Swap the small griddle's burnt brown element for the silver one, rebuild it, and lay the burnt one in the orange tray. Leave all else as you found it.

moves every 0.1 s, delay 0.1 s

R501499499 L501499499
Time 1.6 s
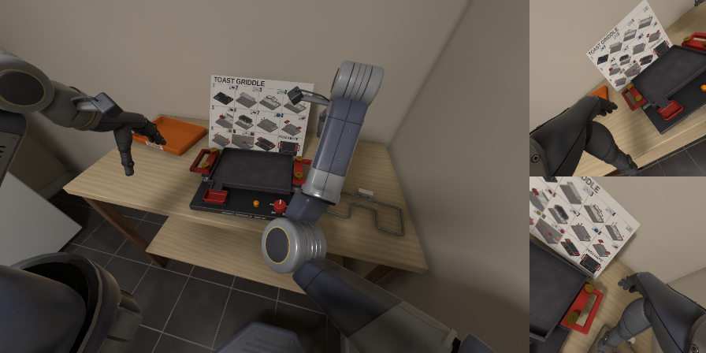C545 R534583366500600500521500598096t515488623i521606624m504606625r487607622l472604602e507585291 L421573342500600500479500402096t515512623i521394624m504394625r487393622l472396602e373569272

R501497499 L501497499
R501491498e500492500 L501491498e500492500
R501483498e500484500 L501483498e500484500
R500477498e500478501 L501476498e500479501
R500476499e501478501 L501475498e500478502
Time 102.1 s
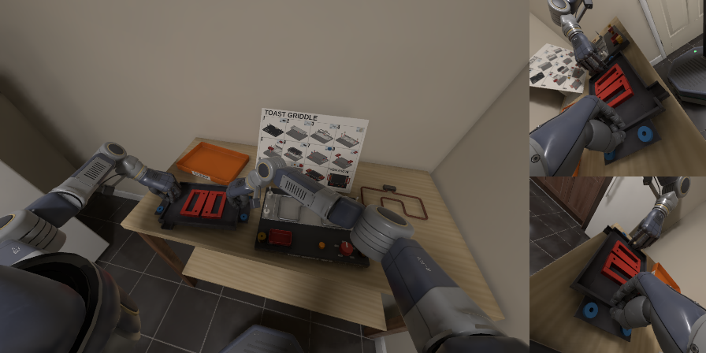C546 R470644357501600507402500518001t515539624i522554626m504556626r488557622l472550610e554592300 L403644364500600507400500502001t515461624i522446626m504444625r487443622l473449609e383582289

R504454499 L503454499e495480500
R508452499 L507452499e496479501
R521459498 L520459499e498483503
R534469498 L533468499e500489504
R544483498500501500500 L543481499e502495505
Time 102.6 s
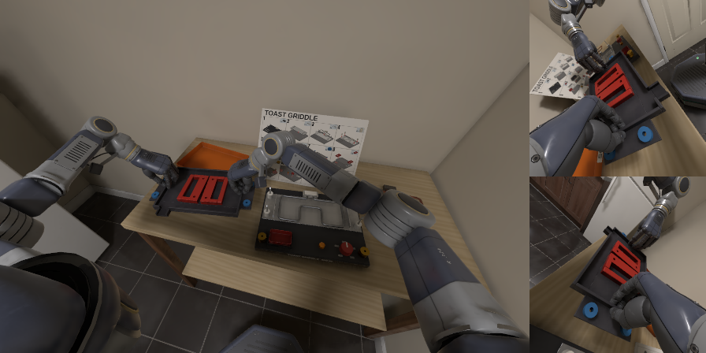C546 R478621357501600507402500518001t515539624i523554626m504556626r488557622l472550610e564582303 L411622364500600507400500502001t515461624i522446626m504444625r487443622l473449609e380572289

R548492498 L547491500501500500500e505500510
R549498498499501500500 L548496500e507502512
R549498499t503520492r500495498 L548497500500500499500e508502512
R548497498500501500500 L548497499500501500500e510501515
R549497497 L548497499e511500516
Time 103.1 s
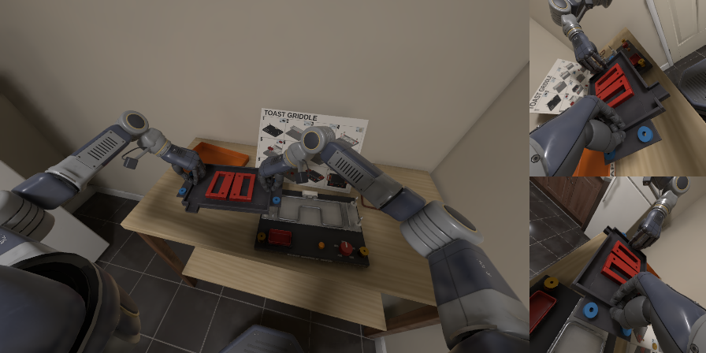C546 R501620357501600507402499519001t515539624i523554626m504556626r487557622l472550610e577584297 L434620365501600507400500503001t515461624i522446626m504444625r487443622l473449609e382573292

R549498497500501500500 L548497499e513500518
R549498498 L548497499e515499520
R549498498500501500500 L548497500501500499500e517499521
R548498498500502500500 L548497500e519498522
R548498498 L548497499500501500500e522498523
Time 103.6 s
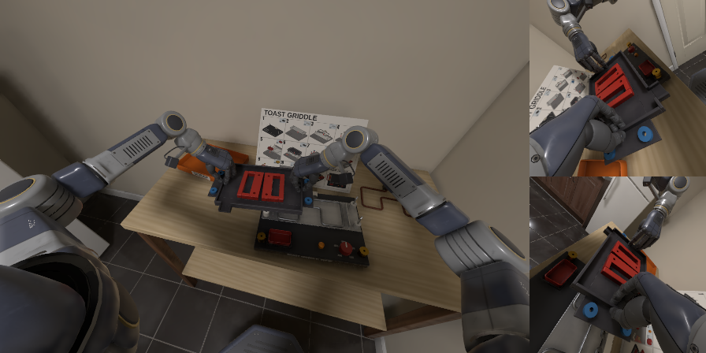C546 R529620357500600507402499521001t516539624i523554626m504556626r487557622l472550610e593587286 L462620366501600507400500504001t515461624i522446626m504444625r487443622l473449609e391572304

R548498498 L548497499e524497523
R548498498 L548497500e526496523
R548498498500501500500 L548497500t503481492i498514494r501504499e527495522
R548497498500502500500 L548497500501500500500e531498522
R547498497 L547498500e532499520
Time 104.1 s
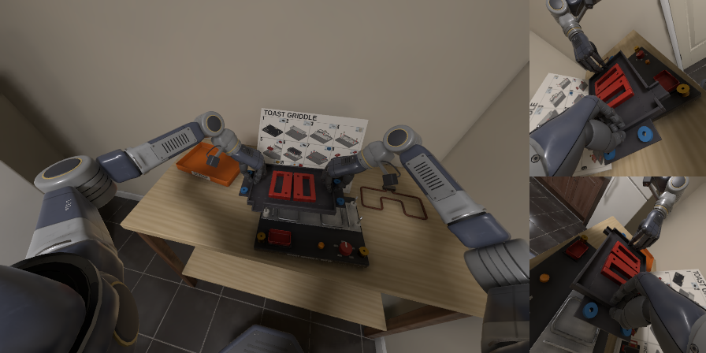C546 R552620357500600507402498522001t516539624i523554626m504556626r487557622l472550610e600587280 L485620366500600506400500506001t515461624i521446626m504444625r487442622l473449609e401570314

R542501497 L542501500e529499516
R534505498500501499500 L534505499500500499500e526501513
R520508499 L519508499
R506509498 L506509499501500500500
R499506498 L499506499
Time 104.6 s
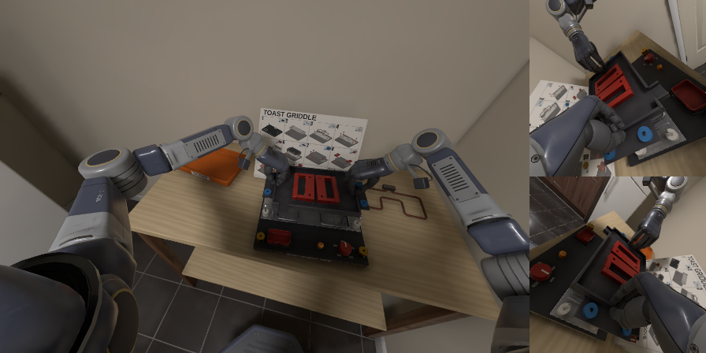C546 R569624357501600507403499523001t516539624i523554626m504556626r487557622l472550610e603586276 L503624367501600506400500507001t515461624i521446626m504444625r487442622l473449609e414571322

R498502498 L497502499
hold
Rt504520492i497486494r501495498
hold
hold
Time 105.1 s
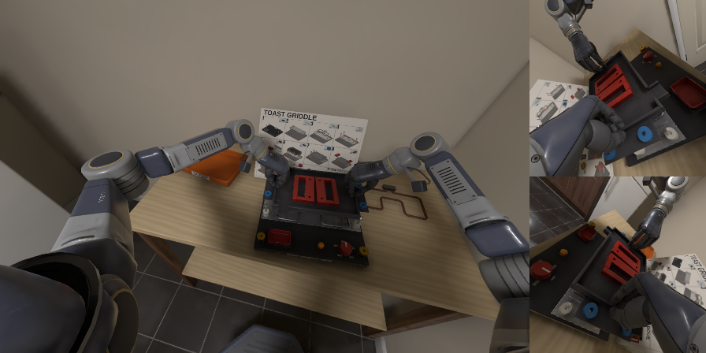C546 R570626357501600507403499523001t516539624i521554626m504556626r487557622l472550610e603588275 L503626367500600507400500507001t515461624i521446626m504444625r487443622l473449609e415572322

R497497489 L496497489
R494497480i500487495 L494497480
R494500480 L494500480
R496503485 L495503486
R498505493499500500500 L497506493e498500499
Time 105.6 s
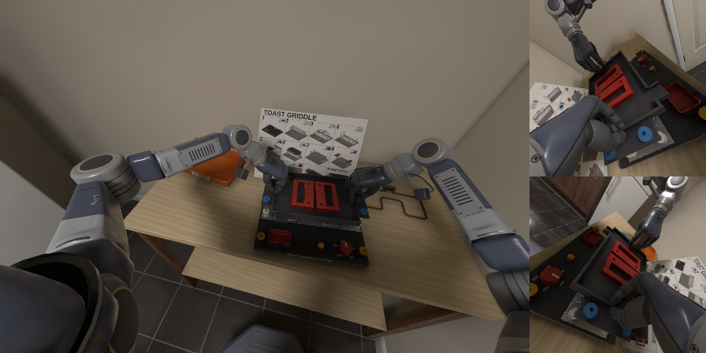C545 R568626351501600508403499523001t516539624i522554626m504556626r487557622l472550610e605591271 L502626360500600507400500507001t515461624i520446626m504444625r487443622l473449609e411573320

R499507498 L498507499499499500500
R499506499 L498506500
R499504499 L498504499
R499501498 L498501499
L498499499
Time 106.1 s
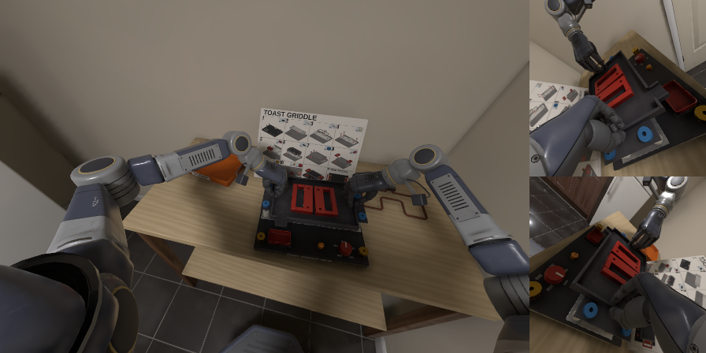C546 R568630349501600506403499523001t516539624i522554626m504556626r487557622l472550610e605593269 L501630359501600506400500507001t515461624i520446626m504444625r487443622l473449609e410574319

R499499498
hold
hold
R499497499
hold
R499500499t503520492i498486494 L499501499
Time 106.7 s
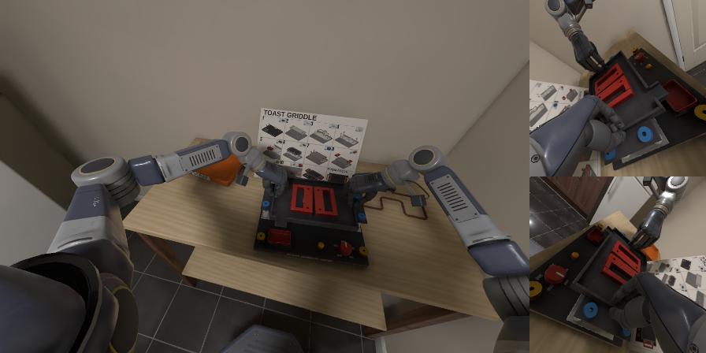C546 R568631349501600506403499523001t516539624i522554626m504556626r487557622l472550610e605593269 L501631359500600506400500507001t515461624i520446626m504444625r487443622l473449609e410575319

R499503499 L499503499
R499503498 L498502499
hold
hold
Lt503482493m500507497r501505498
R499498499 L499499499
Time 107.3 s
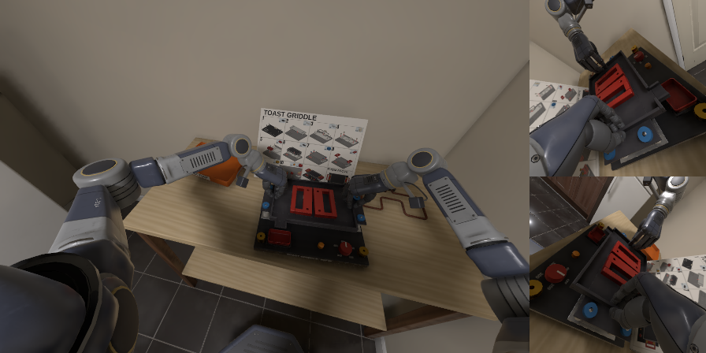C546 R568632349501600506403499523001t516539624i522554626m504556626r487557622l472550610e604594269 L501632359501600506400500506001t515461624i520446626m504444625r487443622l473449609e410576319

R499504499e500498501 L499504499
R499510499 L498510499
R500512499 L498512499
R499512499 L498512499
R499507498 L498507499
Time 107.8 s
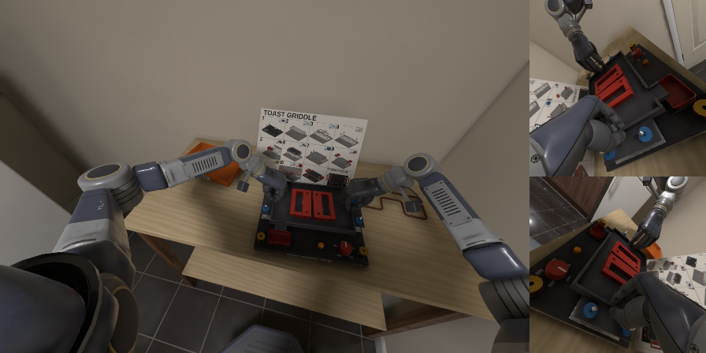C546 R568638350501600506403499523001t516539624i522554626m504556626r487557622l472550610e604595268 L501638359501600506400500507001t515461624i520446626m503444625r488443622l473449609e411578318

hold
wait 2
Rt501510496i499493497m500496498r500497499 L498499500t501490497i500507497m501503498r500502499
R499499499t499500500i500500501m500499500r500500501 Lt500499500i500499500m500500501r500500501
Rt500499500i500502500m500502500r500502500l500502500 Lt500502500i500499500m500499500r500498500l500498500
Rt500498500i500503500m500503500r500503500l500503500 Lt500503500i499498500m499497500r500497500l500497500
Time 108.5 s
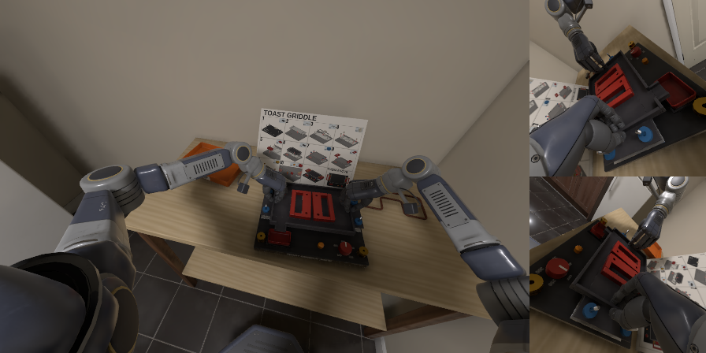C545 R568639350501600507403499523003t515537624i522555627m504556626r487558623l472550610e603596269 L501639360501600507400500506003t515462624i521445626m504443626r487442623l473449609e411580319

Rt500497500i500506500m500504500r500504499l500505500 Lt500504499i500497499m500496499r500496499l500495500
Rt500492500i500512500m500507500r500507500l500512500 Lt500507500i500491499m500492499r500493499l499489500
Rt500491500i500516497m500508500r500507500l500516500 Lt500508500i500488499m500491500r500493500l500488500
Rt500493500r500505500 Li500491500m500495500r500495500
Rt500497500i500507498 Li500497500l500493500
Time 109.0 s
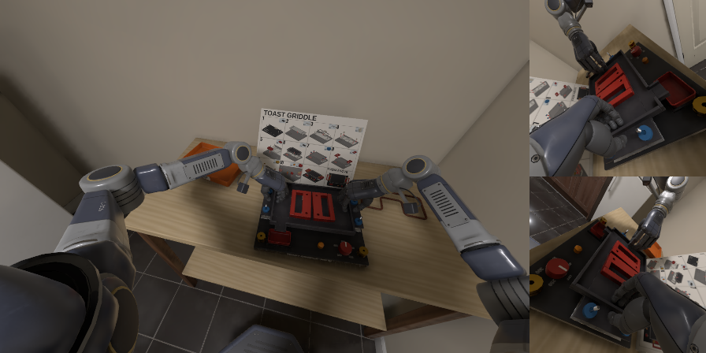C545 R568639350501600507403500523021t515529624i522565626m504565626r487566622l472565610e604596269 L501639360500600507400500506021t515470624i520434625m503434625r488434622l472436609e411579319

Ri500500501 Ll500496500
Ri499497501
R500498498 L500498498
R500491498 L500491498
R499479499i500499500 L500478499e499486503
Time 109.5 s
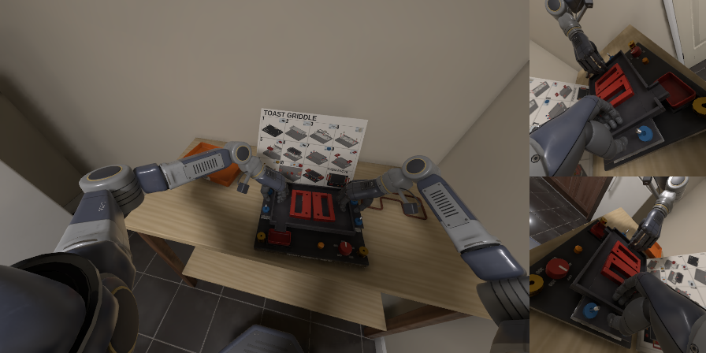C545 R568638350501600506403500523025t515527624i521567625m504567626r487567622l472569609e604596268 L501638360500600506400500506024t515472624i520433625m503434625r487433622l472431609e411579319

R489473500501502502500 L510472497500499498500
R472476502501504506500 L529477493499496494500
R464485503501505507500e495503505 L539486491499495492500
R467494503501505506500 L535494492499495493500
R477498501501504505500 L523499494499497496500
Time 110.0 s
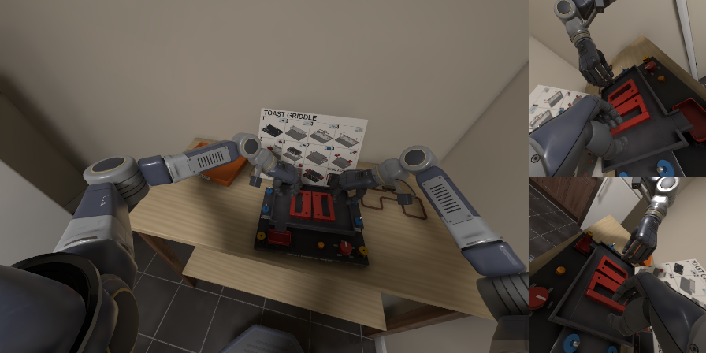C545 R556628351494599508405492529024t515527624i521566625m504567626r487567622l472569609e603595270 L514627358508599506400508500024t515472624i520433625m503434625r487433622l472431609e414575321

R489499500 L510500496500499498500
hold
hold
hold
hold
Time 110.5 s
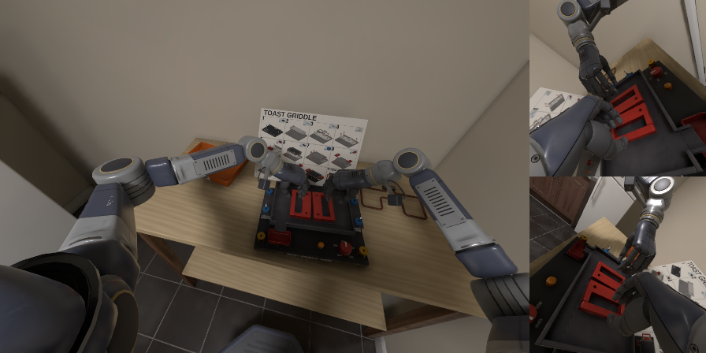C545 R552627351491599509406488531024t515527624i521566625m504567626r487567622l472569609e602597270 L518628356511599505401511499024t515472624i520433625m503434625r487433622l472431609e417577322

R499500499 L498500500
Le501497501
hold
R499500499 L499499499
hold
hold
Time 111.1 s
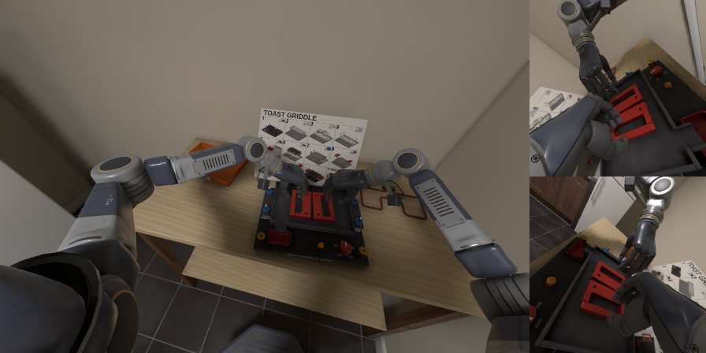C545 R552628351491599509406488531024t515527624i521566625m504567626r487567622l472569609e602597270 L518628357511599505401511499024t515472624i520433625m503434625r487433622l472431609e417576322

R500507499500499500500 L501508499500501500500
R499515500500498500500 L502516499500502500500
R499518500500498500500 L502518499
R500516499500498500500 L501516499
R500515498 L500515499
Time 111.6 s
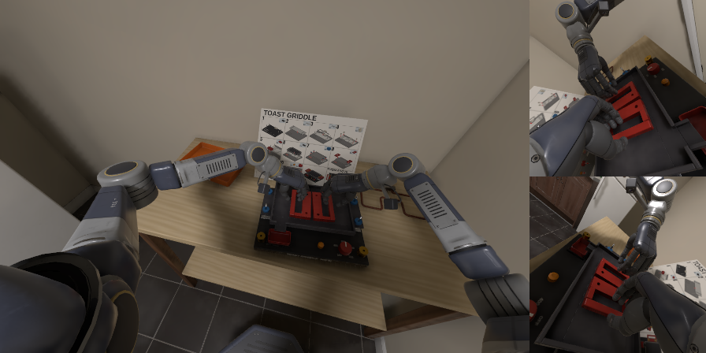C545 R552634352490599508405488529024t515527624i521566625m504567626r487567622l472569609e600600270 L518634357511599505401511500024t515472624i520433625m503434625r487433622l472431609e418581322

R499513498 L500513498
R499507499 L500507498
hold
hold
Rt500504500i500496500m500495500r500495500l501495500 Lt501497500i501503500m501504500r500505500l500504500
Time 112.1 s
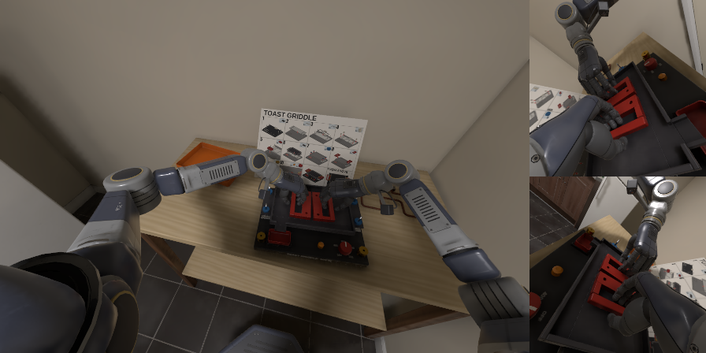C545 R552638352490599508405488528024t515527624i521566625m504567626r487567622l472569609e599602270 L519639357511599505401511500024t514472624i520433625m503434625r487433622l472431609e419583322

Rt500505500m500494500r500494500l501494500 Lt501496500i501504500l500505500
Rt500505500i500495500m500494500r500494500l500494500 Li500504500m500504500r500505500l500505500
Rt500502500i500495500m500494499r500499499l500494500 Lt501496500i500504500m500504500r500506500l500505500
Rt500499500i500495500m500494500l500494500 Lt501501500i500504500m500504500r500500499l500505500
Ri500495500m500499500l500494500 Li500504500m500505500l500505500
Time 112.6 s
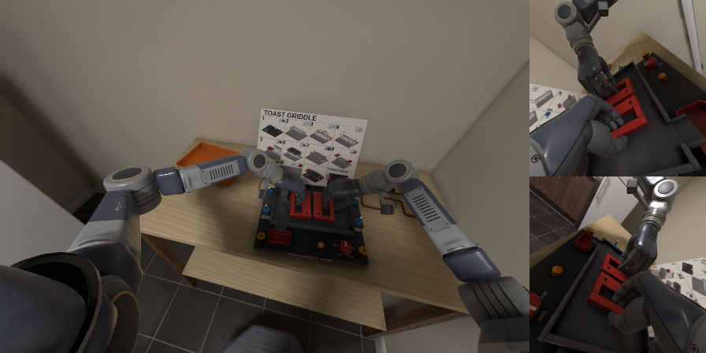C545 R552638352491599508405489528015t515530625i521560625m504560626r487562622l472561610e599601270 L519638357511599505401511500016t515470624i521438625m504439625r487438622l472438609e419583322

Ri500495500l500494500 Li500504500m500505500l500505500
Ri500495500l500495500 L499501499t500501500i500504500m500499500r500499500l500505500
Rt500507499i500497499m500495499l500498500 Li500504500r500499501l500505500
Rt501514496i500495497m500494498r500499500 Lt500499500i499500500m500502499l500502500
Rt502519494i499492496m501493497 Lt501493499i499503499m500505499
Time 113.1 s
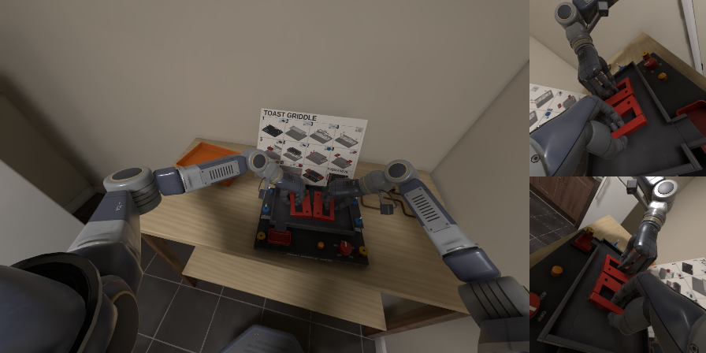C545 R552638352490599508405488528014t515529625i521557626m504559626r487562621l472553610e599601270 L519639357511599505401511500014t515470624i521442626m504440626r487437621l472445609e419583321

Lt502487496i499506497m500506498r500502499
R499499499i499490496m501493497r500499500l500499500 L499500499t502483495i500509496m500506498r500503499
R499492499t501517495 L500493499e501495502
R499484499e505491504 L500484499i500509497l500501500e500489503
R500478499 L499478499e499488503
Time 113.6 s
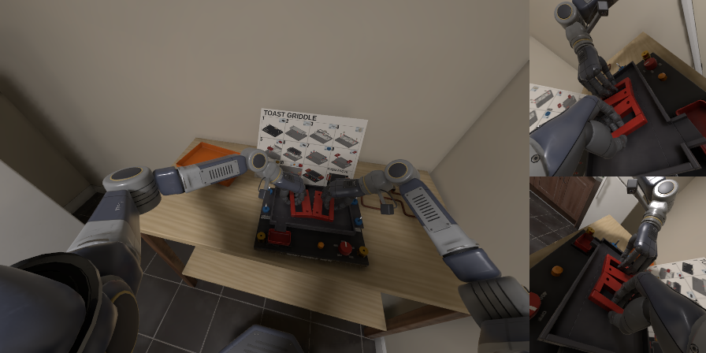C546 R552636352490599508405489528011t516531624i520557625m504558626r487561621l472553610e600600270 L519637357511599505401511500011t515469624i521443625m504442626r487439621l472445609e418580322

R503477498 L497476499500501500500m501506497r500501500e498489502
R514478499500499500500 L485478503500502500500e491492498
R528481500500497500500 L471481509500503500500e484496494
R540488500500496500500 L460489514500504500500e481501491
R546496500500496500500 L454496516500505500500e480504489
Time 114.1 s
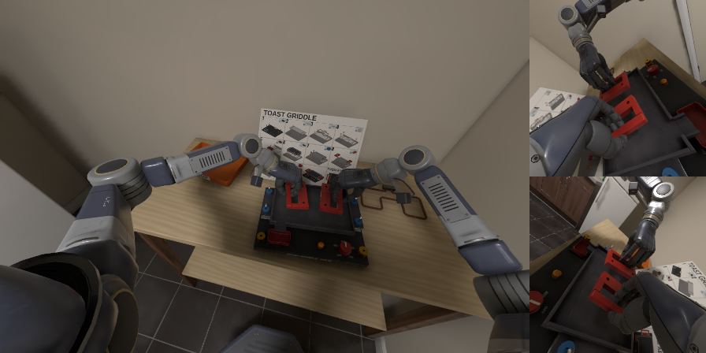C545 R558626352490599508404489526011t516532624i520557625m504558626r487561621l472553610e603594271 L512627359511599505401511503011t515468624i521443625m504442625r487440621l472446609e414577321

R548499501500495499500 L452500516500505500500e482505489
R546500500500495499500 L455500514500505500500e486504491
R535500500500497500500 L465500511500504500500
R524501499500498500500 L476500507
R513500499 L487501503500501501500
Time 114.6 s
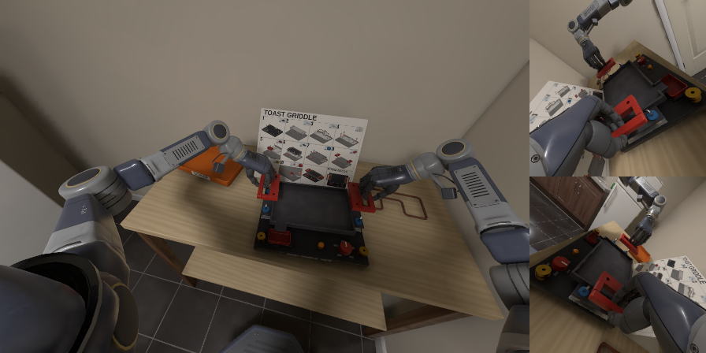C545 R582626353490599507402489519011t516532624i520557625m504558626r487561621l472553610e605588273 L489626367512599504401511512011t515468624i521443625m504442625r487440621l472446609e405579315

R505500499 L494500501
R501499499500500499500
hold
hold
hold
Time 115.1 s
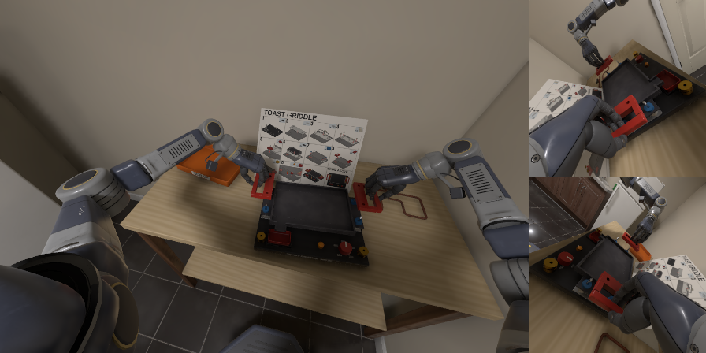C545 R586626353491599507402489518011t516532624i520557625m504558626r487561621l472553610e605586274 L485626368511599504401510513011t515468624i521443625m504442625r487440621l472446609e404579314

hold
hold
L500499498
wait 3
R497501490501499500500 L498501490500501499500
R496502482502498501500 L497502483500501498500
R497504482 L496504484
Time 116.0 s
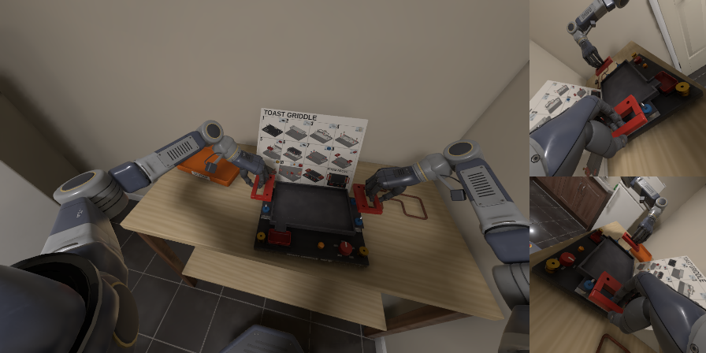C546 R585627349490599508402489516011t516532624i520557625m504558626r487561621l472553610e607589269 L485627364512599504402512514011t515468624i521443625m504442625r487440621l472446609e401580312

R498505487 L497505488500500499500t500485496r500501500e495503495
R499507494 L499507494
R499507498 L499507499
R499507499 L499507500
R500505499 L500506499
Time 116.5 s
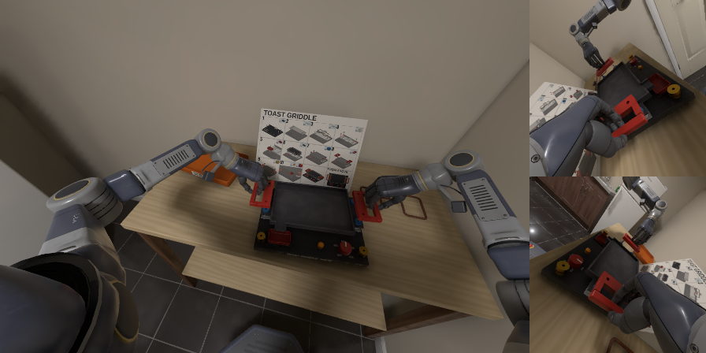C546 R585631346490599508402488516011t516532624i520557625m504558626r487561621l472553610e607592267 L484631362513599504402512514011t515468624i521443625m504442625r487440621l472446609e400583310

R500502498
Rt500517495i500490497r500499500
hold
L499499499
hold
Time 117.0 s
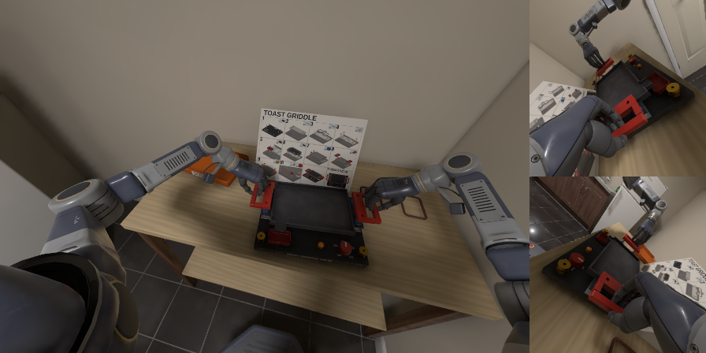C545 R585631346490599508402488516011t516532624i521557626m504558626r487560621l472553610e607593267 L484631362513599504402512514011t515468624i521443625m504442625r487440621l472446609e400583310

hold
R499504499 L500504499
R499509499 L500509499
R499511499 L500511499
R500510499 L500510498
R500506499 L499506498
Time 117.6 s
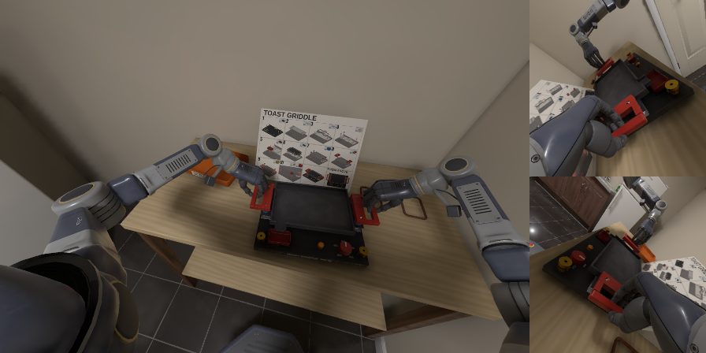C545 R585635346489599508402488516011t516532624i521557626m504558626r487560621l472553610e606595267 L484635362513599504402512514011t515469624i521443625m504442625r487440621l472446609e401586310

hold
hold
R499499499
Rt500513496i500492497m500494497r500499500 L500500499t500488497i500507498m500505499
Rt500504499i500497499m500498499 L500499499t500496499i500502499m500502499
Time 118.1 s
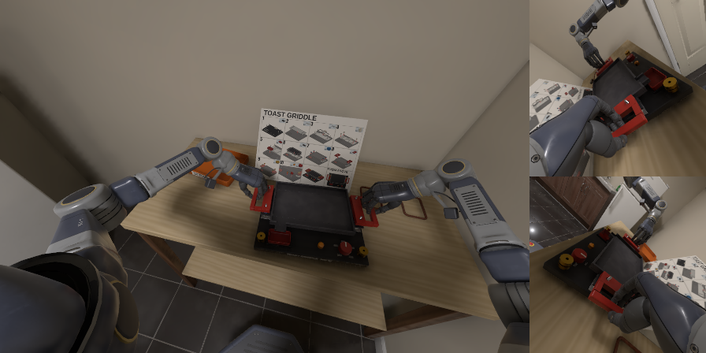C545 R585636346490599508402488516011t516532624i521557626m504558626r487560621l472553610e606595267 L484637362513599504402512514011t515469624i521443625m504442625r487440621l472446609e401586310

Rt500499500i500501500m500501500r500501500l500501500 Lt500501500i500499500m500499500r500499500l500499500
Rt500498500i500502500m500502500r500503500l500503500 Lt500502500i500498500m500498500r500498500l500497500
Rt500497500i500504500m500504500r500505500l500504500 Lt500503500i500497500m500497500r500496500l500496500
Rt500496500i500504500m500505500r500505500l500505500 Lt500504500i500496500m500496500r500495500l500495500
Rt500490500i500513500m500513500r500512500l500516500 Lt500511500i500487500m500487500r500488500l500484500
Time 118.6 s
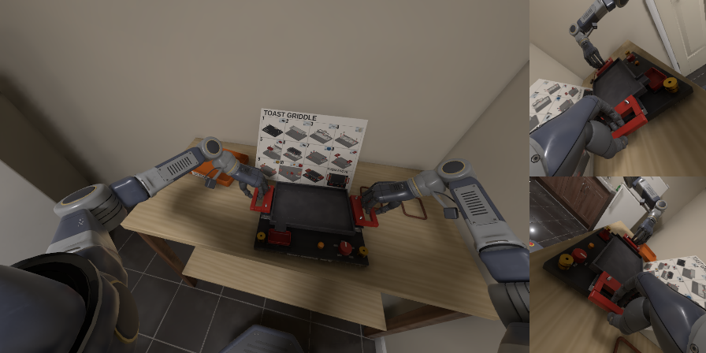C545 R585636346490599508402488516018t516528625i522560626m504561626r487563621l472556610e606595267 L484636362513599504402512514017t515472624i521440625m504439626r487437621l472443609e401586310

Rt500490500i500514500m500513500l500517500 Lt500510500i500487500m500487500r500489500l500485500
Rt499494499m500513499l500513500 Lt500506500m500488500
Rt499498500m500511500l501509499 Lm500490500l500492500
Ri499504500m500510500 Li500496500m500491501
Rm500509501 Li499496500m500491501
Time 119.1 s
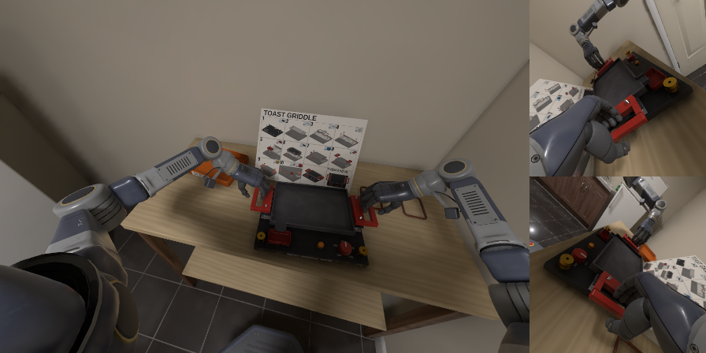C545 R585636346490599509402488516038t515519625i521572625m504572623r487574621l473576609e606595267 L484636362513599504402512513038t515481625i521428625m504429624r487426621l472425610e401586310

Ri499504500m500509502l500501500
R497500499i500504500 Li499496501m500491502
R497498499m500509503 L502498499
R497488499500499500500e503493502 L502488498m499491502e500491504
R497478498500501500500i500504501e506490500 L502478497500499500500i500496500e497486503
R495476492499509499500i500501500m500502501 L502476491500491500500i501499500m500499501e489486496
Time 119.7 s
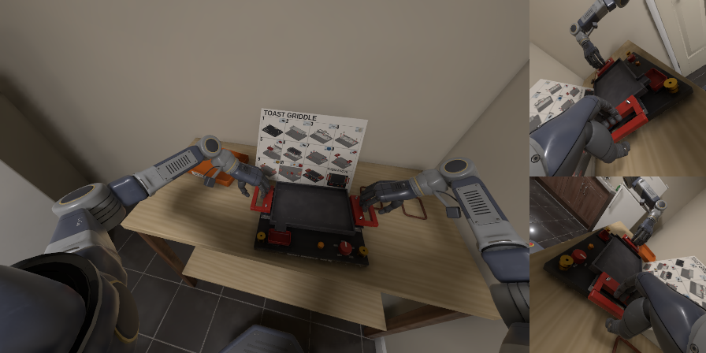C545 R585634346489599509402488515043t515519625i521575625m504578626r487574621l472577609e606594267 L484634362513599504402513514042t515481625i520425626m504422625r487426621l472424610e400585310

R492480485499518500500i500499500m500495500 L502480483499482501500i501501500m500505500
R490488479498525500500i500498500m500493499 L503488477498475502500i501502500m500506500
R489495478497529500500 L504495476497471502500m500505499
R488499479497529500500e501518463 L505499476497471501500e486474492
R488500480497528500500e499514467 L505500477497473500500e491477495
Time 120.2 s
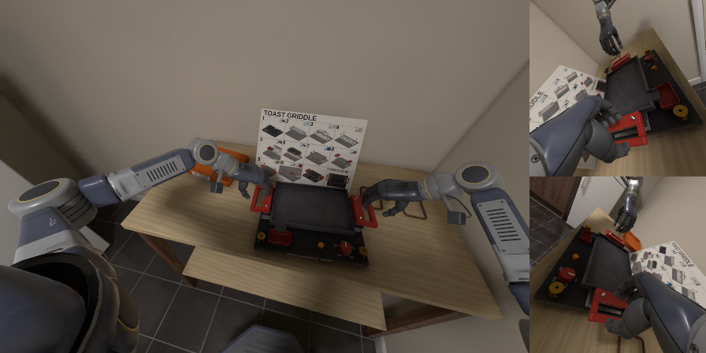C545 R581626339493599509414490549041t515519625i521575626m504575626r487574621l472577609e610599251 L486626354509599505403510478041t515481625i521425626m504425626r487426621l472424610e391576305

R488500480497528500500 L505500476497473501500e496501496
R488499479497528500500 L505500476497471501500e501518498
R487499478497529500500 L504500476498469501500e508520504
R487500478497530500500 L504499476498469501500
R487500478497531500500 L505499477497468501500
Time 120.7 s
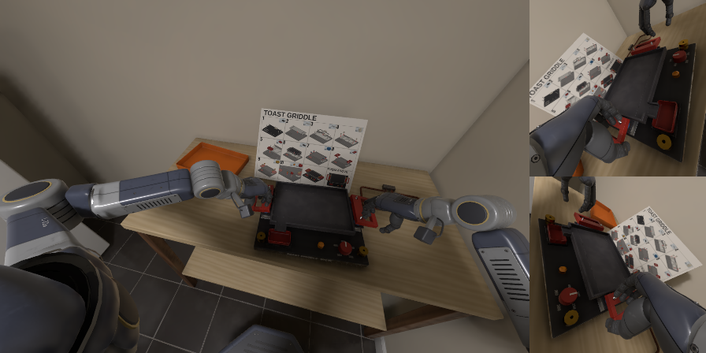C545 R575626328498600506451494587041t515519625i521575626m504575625r487574621l472577609e608607234 L488626341504600504427506432041t515481625i521425626m504426625r487426621l472424610e390576303

R488500479497531500500 L505500477497468502500
R490503481497531500500 L504503479498469502500
R491507483497529500500 L503507481498471502500e541514523
R493512486498521500500 L503513484498479502500
R495519491 L502520490499490501500
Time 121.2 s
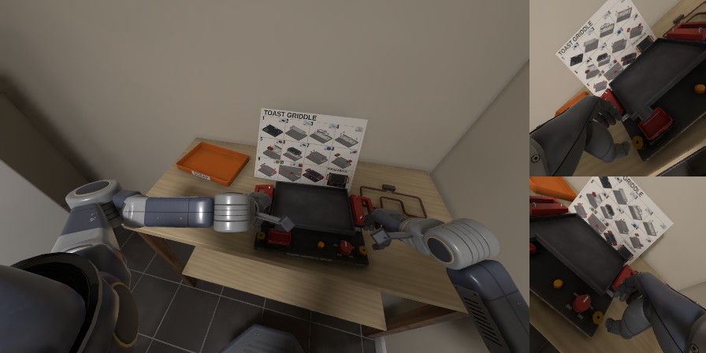C545 R569628316500600501510499599041t515519625i521575626m504574625r487574621l472577609e599616230 L491628328501600501480501402041t515481625i521425626m504426625r487426621l472424610e409587316

R497516495499502500500 L500517494
R498507497 L499507497
L499501499
hold
hold
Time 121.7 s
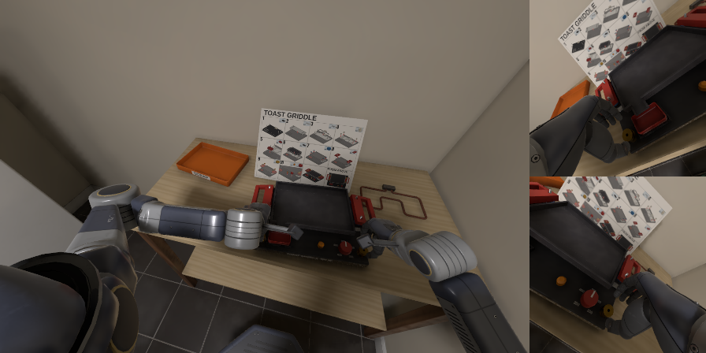C545 R568633314500600500515500599041t515519625i521575626m504574625r487574621l472577609e597618227 L491633326500600500485500401041t515481625i521425626m504426625r487426621l472424610e410590315

hold
R500510500 L499510499
R501520500 L498521499
R501522500 L498522499e497505495
R500518499 L499517499
R500510499 L499510499
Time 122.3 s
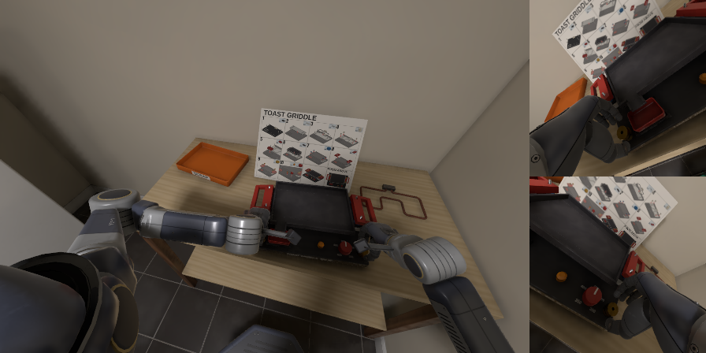C545 R568641315500600500515500599041t515519625i521575626m504574625r487574621l472577609e593621222 L491641326500600500485500401041t515481625i521425626m504426625r487426621l472424610e409592313

hold
hold
hold
Rt500509500i500491500m500492500r500492500l500491500 Lt500491500i500510500m500508500r500508501l500507500
Rt500513500i500487500m500488500r500488500l500488500 Lt500488500i500513500m500512500r500511501l500511500
Rt500512500i500487500m500488500r500488500l500488500 Lt500488500i500512500m500512500r500512500l500511500
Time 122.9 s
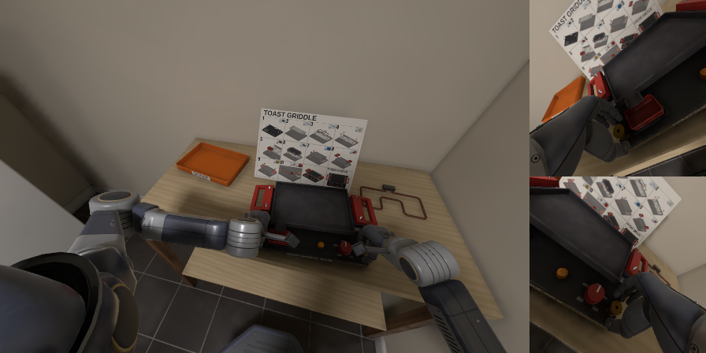C545 R568643315500600500515500599028t515525625i521568626m504568626r487568621l472570609e593621221 L491643326500600500485500401027t515475625i522433626m504432625r487432622l472430610e409593313

Rt501505499i500497499m500498500 Lt500496499i499503499m500501500l501507499
Rt501508497i500496498m500500499l500497500 Lt501493498i499504498m500500499r500505500l501505500
Rt501514495i500494497m500499498 Lt501487496i499506498m500502499
R500496499m500497498 L500497500t501489497m500503499l500502500
R500490499i500492498m500495499r500499500l500499500 L500491499t500492498
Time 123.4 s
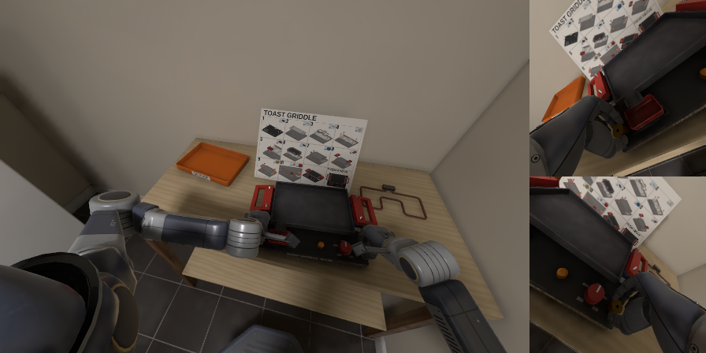C545 R568642315500600500515500599019t515531623i521565625m504566625r487561621l472563609e593621222 L491643326500600500485500401019t515469624i521436626m504435625r487440622l473438610e409593313

R499482500 L500482499i500507498m501504498r500501500l500501500
R499474501 L500473501m501504499
R501468508m500495498e519487528 L501467509e503484509
R503464519e524480541 L503463520e504479511
R505468531e522477547 L505468532e504481510
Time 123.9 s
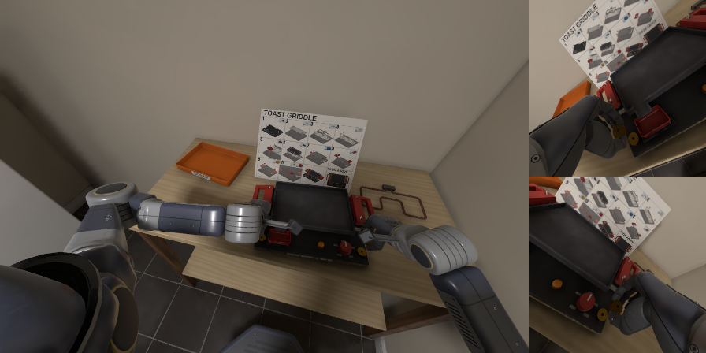C545 R569628319500600500515500599019t515531624i521564625m504565625r487560621l472562609e600615235 L492628331500600500485500401019t515470624i521437625m504435625r487441622l473439610e410586317

R506479541e515478546 L507480541e504486507
R506490547e508481541 L507491546e505491506
R506496548e503483537 L507496548e507493505
R507499547e500484534 L507499548t501490497e509495506
R508500547e497485533 L507499548t501488497i500507498m500504498e512495507
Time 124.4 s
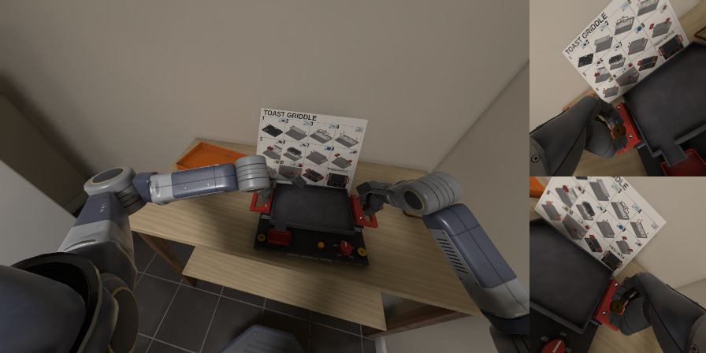C545 R572622341499600499515501599019t515531624i521564625m504565625r487560621l472562609e605606253 L495622353500600500485500401019t515470624i521437625m504435625r487441622l473439610e412581319

R507500541e496487528 L506500541i499508498e512496507
R505500529e496490520 L505500530t501487497i499509498m500505498r500501500l500501500
R503500517e497494512 L502499518
R502499507 L501499508t501489497i500508498m500504499
R501499501 Lt500492498i500506498
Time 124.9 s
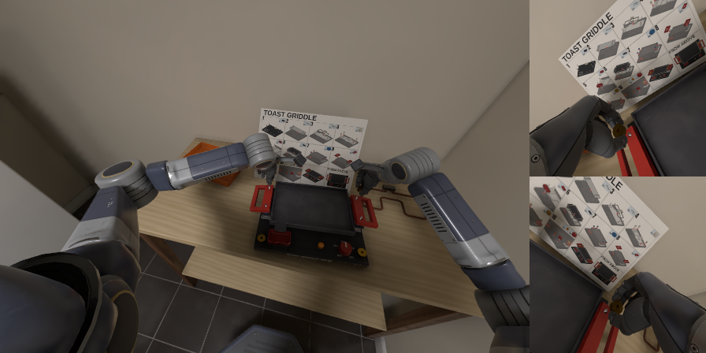C546 R575622359500600499515501599019t515531624i521564625m504565625r487560621l472562609e603599266 L498622371500600500485500401018t515470624i521437626m504435625r487442622l473440610e418579322

hold
L499499499
hold
hold
hold
R498508498502500498500 L500508499500500501500
